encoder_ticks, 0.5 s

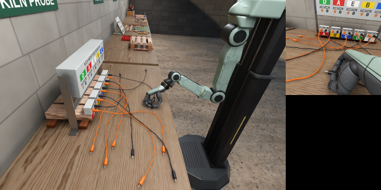R joints 1 -9 126 18 -75 20, 519 103 -3, 8 48 -87, 99 -16 0, 0, tips 23 40 128, 25 67 130, 8 52 83, -13 49 73. Torso joints 610. Base. Camera 614 939 622, -3 -85 -53, -100 0 6
2057,1951,3479,2251,1194,2280,0,23,40,128,25,67,130,8,52,83,-13,49,73,610,0,0,2048

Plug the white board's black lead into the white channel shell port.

2043,1971,3545,2200,1128,2361,0,23,44,127,26,63,128,8,54,76,-14,51,68,610,0,0,2048
